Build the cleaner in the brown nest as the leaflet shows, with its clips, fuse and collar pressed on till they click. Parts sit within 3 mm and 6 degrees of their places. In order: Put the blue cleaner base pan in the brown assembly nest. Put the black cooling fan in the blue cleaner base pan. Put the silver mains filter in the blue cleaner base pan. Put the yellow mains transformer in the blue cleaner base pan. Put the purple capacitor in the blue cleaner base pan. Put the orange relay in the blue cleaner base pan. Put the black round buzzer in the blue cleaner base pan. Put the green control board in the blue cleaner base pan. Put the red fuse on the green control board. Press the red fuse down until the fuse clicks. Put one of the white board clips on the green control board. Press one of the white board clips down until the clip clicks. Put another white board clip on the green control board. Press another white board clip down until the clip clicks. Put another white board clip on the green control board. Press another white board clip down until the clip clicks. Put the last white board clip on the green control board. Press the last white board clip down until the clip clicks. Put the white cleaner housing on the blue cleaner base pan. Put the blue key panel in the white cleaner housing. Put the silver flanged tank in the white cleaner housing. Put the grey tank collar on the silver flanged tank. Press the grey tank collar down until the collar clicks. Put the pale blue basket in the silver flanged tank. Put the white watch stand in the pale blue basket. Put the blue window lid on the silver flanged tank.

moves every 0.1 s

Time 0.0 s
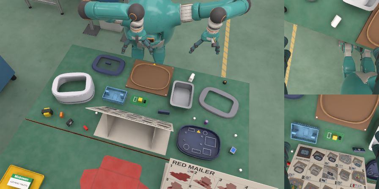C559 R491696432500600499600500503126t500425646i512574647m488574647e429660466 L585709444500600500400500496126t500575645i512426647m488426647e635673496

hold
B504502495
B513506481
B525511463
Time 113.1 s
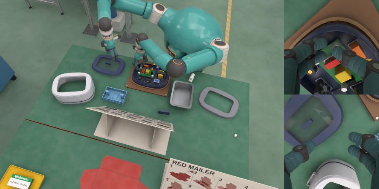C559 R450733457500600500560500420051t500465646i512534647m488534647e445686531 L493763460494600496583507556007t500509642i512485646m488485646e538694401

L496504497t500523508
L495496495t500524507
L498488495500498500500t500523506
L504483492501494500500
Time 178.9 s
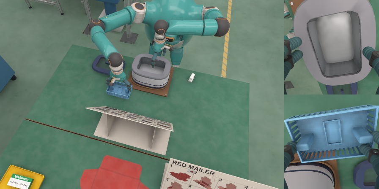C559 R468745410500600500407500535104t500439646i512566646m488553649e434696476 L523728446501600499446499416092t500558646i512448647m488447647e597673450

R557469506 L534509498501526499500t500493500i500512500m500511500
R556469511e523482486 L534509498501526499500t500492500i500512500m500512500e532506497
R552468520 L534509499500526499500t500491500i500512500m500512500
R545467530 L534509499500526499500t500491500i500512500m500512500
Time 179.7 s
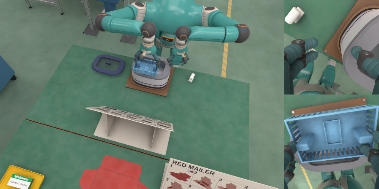C559 R507718435500600499407501537104t500439646i512566646m488553649e445682472 L553736444503600498402503479050t500538646i512471647m488470647e625682449

R518502543 L534510499501526499500t500499500
R512527529 L533509499500526499500t500497499i500505499m500506499
R506534514 L533510497500526498500t500498500i500501500m500501500e530508510
R502527504 L532511497501525498500t500493499i500503499m500503499e530506512
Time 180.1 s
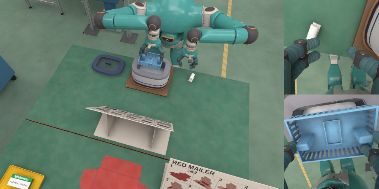C559 R512724448500600499407500537104t500439646i512566646m488553649e443682473 L567741443504600497402504518040t500532645i512475646m488475646e639686452

R500515501 L530516499501523498500t500497500i500499500m500499500
L526521499501520499500t500498500i500501500m500501500
L518525499501515499500t500499500i500498500m500498500
L511526499501509499500
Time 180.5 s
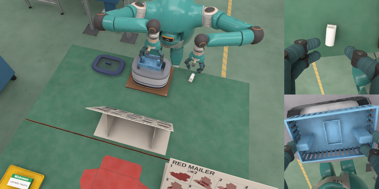C559 R512728449501600500407501537104t500439646i512566646m488553649e442683473 L579749443505600498412506547036t500529645i512475646m488475646e649691456

L505524500500504500500
L502521500
Ri500484502 L500516500
L499510500
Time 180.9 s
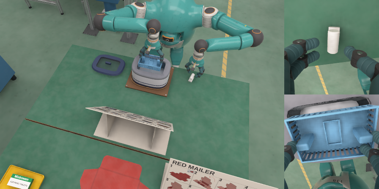C559 R512728448501600500407501537104t500439646i512566646m488553649e442683473 L580758442505600497413506550037t500528645i512473646m488473646e651696456

L500505500
hold
hold
hold
R502504499 L500500500
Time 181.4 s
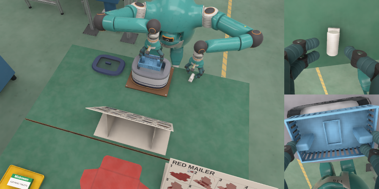C559 R512728448501600500407501537104t500438646i512566646m488553649e442683473 L580760443505600497413506550037t500528645i512473646m488473646e651697456

R503508498501500500500
R502514499
R501519500
R500521500
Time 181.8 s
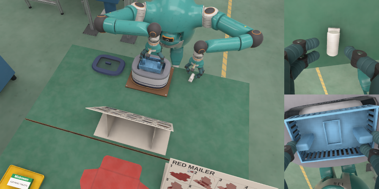C559 R513734448501600501407500537104t500438646i512566646m488553649e442686471 L580760442505600497413506550037t500528645i512473646m488473646e651697456

R500521500
R500521500
R500520500
R500514500
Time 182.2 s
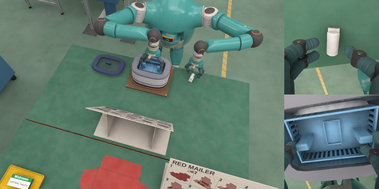C559 R513742448501600501407500537104t500438646i512566646m488553649e442690470 L580760443505600497413506550037t500528645i512473646m488473646e651697456

R500507500
R500504500
R500504500
R500503500
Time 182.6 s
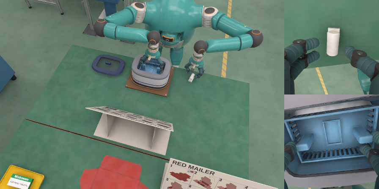C559 R513746448501600501407501537104t500438646i512566646m488553649e441692470 L580760443505600497413506550037t500528645i512473646m488473646e651697456

hold
hold
R500500500t500505501i500492502 L499505500t500496500i500504500m500504500
R500499499t500499500i500500501 L499510500
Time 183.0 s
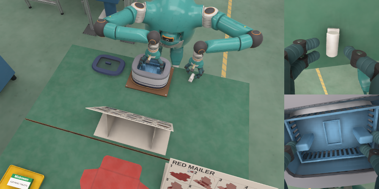C559 R513746448501600501407501537105t500438646i512566646m488553649e441692470 L580761443505600497413506550034t500526645i512475646m488475646e651697455

Rt500498500i500502500m500502500 L500512500t500496500m500504500
R501499500t500497500i500502500m500503500 L500510500t500496500i500504500m500504500
R501498501t500496500i500503500m500505500 L500507500t500496500i500504500m500504500
R500498500i500503500 L500505500t500496500m500504500
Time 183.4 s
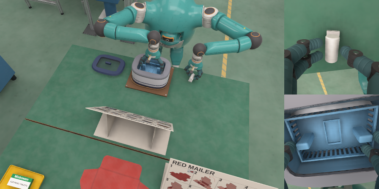C559 R514745448501600501407501537112t500434646i512570646m488557649e442691470 L580765442505600497413506550025t500521645i512479646m488479646e651699455

R499496500t500497500i500500501m500507500 Lt500496500i500504500m500504500
R500493500i500497501m500507499 Lt500496500i500504500m500504500
R500490500m500507498e501492502 Lt500496500m500504500
R500488500t500500499m500505498 Lt500496500i500504500m500504500
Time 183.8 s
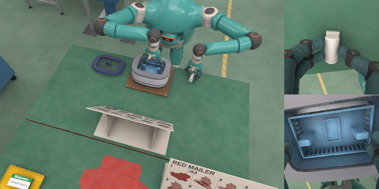C559 R513742448501600501407500537117t500432646i512568647m488564648e442690470 L580765443505600497413506550018t500518645i512482646m488483647e651700455

R500492500 Lt500499500i500499500m500501500
Ri500499500 Lt500496498i500503499m500503499
Lt500492497i500506498m500506498
Rm500501500 Lt500490496i500508497m500508497
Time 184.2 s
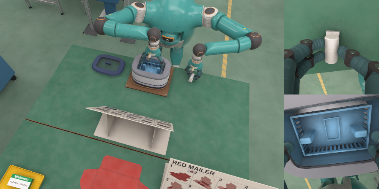C559 R513741448501600501407500537117t500432645i512567647m488566647e442688471 L580765443505600497413506550016t500517645i512483646m488483647e651700455

R500499500t500505500i500497500m500496500 L500498500
R500493500t500512500i500489500m500488500 L500488500t500490496m500508497
R500486500i500489500 L499475500i500507498e499485503
R500477500t500509500i500489500m500489500 L498459500e496477504
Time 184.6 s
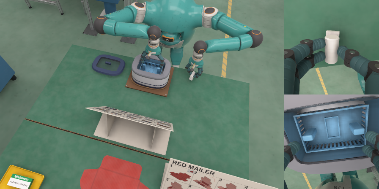C559 R513736448501600501407500537097t500443645i512557647m488556647e442687471 L580758443505600497413506550016t500517645i512483646m488484646e651696455

R498471501500501500500t500505500i500489500m500488500 L494448500
R491468503500506500500t500504500i500489500m500488500 L477449501500498500500
R481472506500511500500t500505500i500489500m500488500 L459458502500496499500
R470487510500517500500t500507500i500489500m500488500 L446469503500495499500e447480481
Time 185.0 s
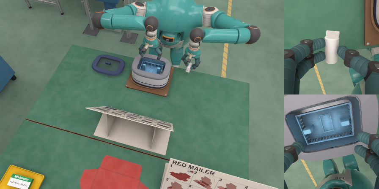C559 R508724450501600500412501547078t500448645i512545647m488543647e440682475 L567737443505600497412506546016t500516645i512483646m488484646e641687453

R463505513500521500500t500508500i500488500m500488500 L440477503500494500500e442482484
R460515514501522501500t500509500i500488500m500488500 L438480504500494500500e439484488
R461516513501522501500t500509500i500488500m500488500 L439481504500494500500
R461517513500523500500t500509500i500488500m500488500 L439481503499494500500
